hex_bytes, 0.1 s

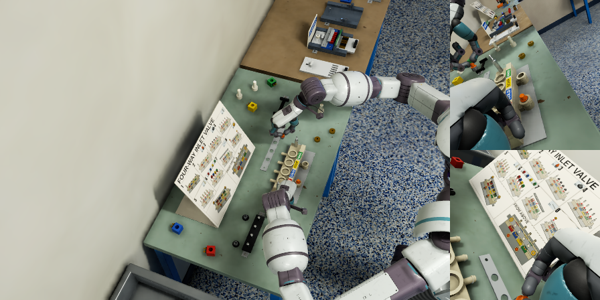R 126 1666 1245, -5 100 2, -97 -4 -23, 0, tips 24 43 134, 28 69 135, 9 56 79. L 132 1714 938, 5 100 2, -23 3 -97, 12, tips 24 -35 133, 26 -81 135, 9 -54 92. Base. Camera 1772, -6 82 58, 100 7 0

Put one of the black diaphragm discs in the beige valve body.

8FC7C97C87FC81065EFEF8008008008008008008008008007308E57F97FE7EA77CE43800800800800800800800800800800800800
